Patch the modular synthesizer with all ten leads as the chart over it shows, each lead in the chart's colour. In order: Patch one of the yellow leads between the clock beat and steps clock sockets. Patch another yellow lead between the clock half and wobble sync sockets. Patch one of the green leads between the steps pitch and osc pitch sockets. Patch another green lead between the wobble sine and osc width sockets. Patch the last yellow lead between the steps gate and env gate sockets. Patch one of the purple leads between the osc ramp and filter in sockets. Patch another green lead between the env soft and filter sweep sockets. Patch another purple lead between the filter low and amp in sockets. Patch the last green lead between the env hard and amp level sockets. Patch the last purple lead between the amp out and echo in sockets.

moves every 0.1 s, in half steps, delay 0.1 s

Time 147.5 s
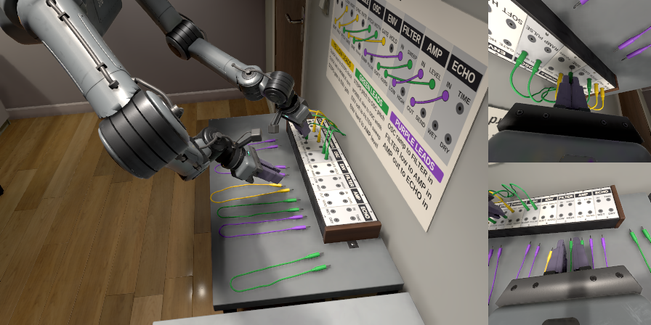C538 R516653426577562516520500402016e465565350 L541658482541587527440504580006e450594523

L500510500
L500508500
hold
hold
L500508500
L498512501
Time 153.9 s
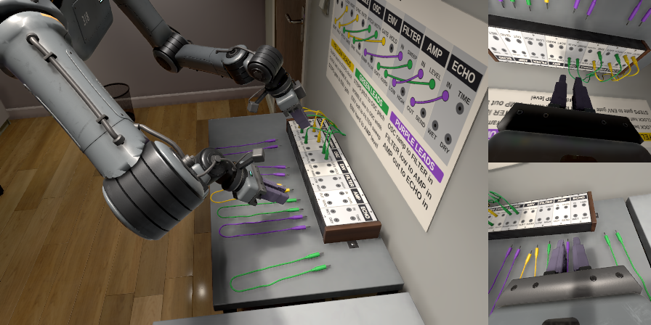C538 R518652410579559516520500402016e472572331 L536633459550586509500489599016e440599512

R490500596502504492500e517542605 L474500552548598490500
R491508591501504490500 L474498552550590489500
R493516583502504492500 L473496548551580487500
R494532561501502494500 L471496540551574484500
R496546535 L473498532552568486500
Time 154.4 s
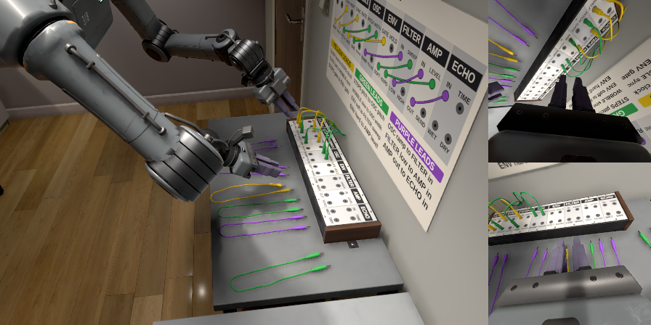C538 R516654435584552514516500401016e474584359 L529633473560580498570448549016e429596533

R498554515499500498500 L475500516555566486500
R499556503 L476498503556564483500
R499550498 L477498501559564484500
R499540498 L476500499561562485500
R499524498 L475500494561560485500
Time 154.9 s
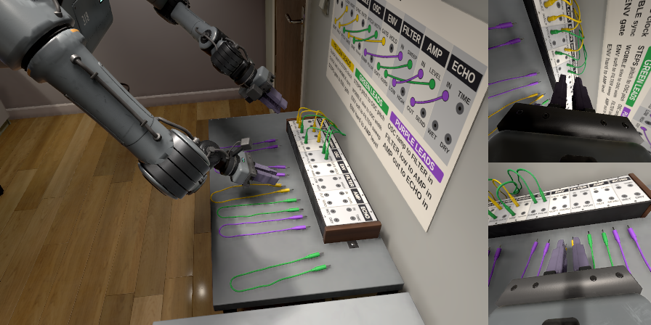C538 R515668440585550513515500401016e467591367 L522632478570571497567433468016e438575556

R500512500 L475500497563558484500
L475502497566556484500
R500500500 L478506500565552487500
L481516500563542491500
L487526501555530493500e559494448
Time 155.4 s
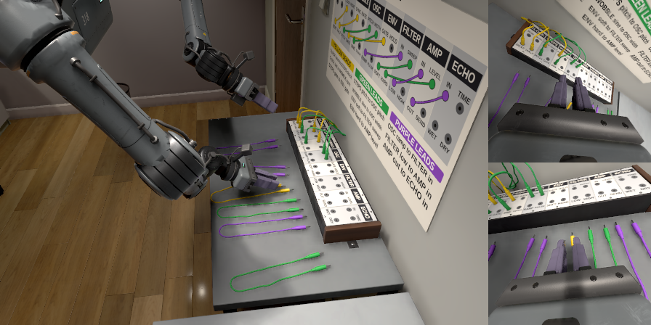C538 R515672440585551513515500401016e465593368 L516632477578562497523466409016e454560556

L491542501542516495500e537526446
L492558503529502498500e513552446
L494570502514494500500e486566456
L498574501504492500500e474564467
L498574504503494501500
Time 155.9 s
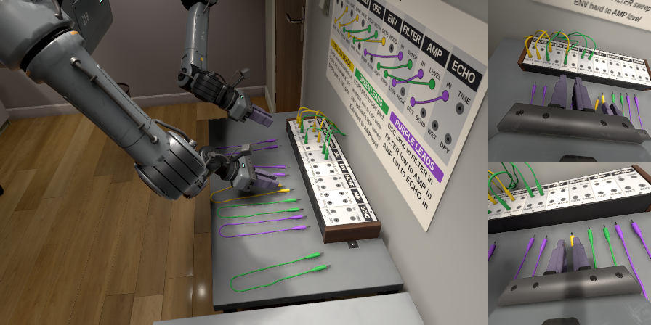C538 R515672440585551513515500401016e465593367 L513645477580559508511499401016e461568543

L498568501
L500556500500498500500
L500544500
L500528500
L499514498
